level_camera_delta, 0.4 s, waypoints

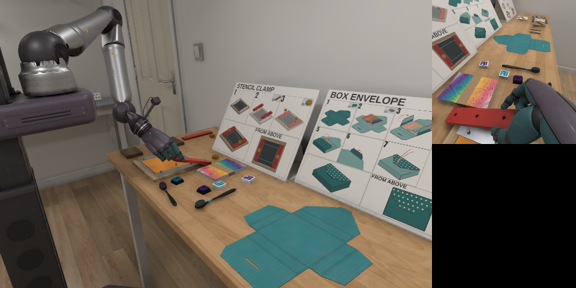R -155 353 940, 45 84 30, 56 0 -83, 20, tips 16 22 124, 15 69 126, 6 45 63, -10 43 56, -22 42 51. Base. Camera 419, -2 32 95, 100 8 0

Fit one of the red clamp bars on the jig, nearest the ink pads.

R499510496500500500485t501508499i501492499m500500501r500499502l501499501
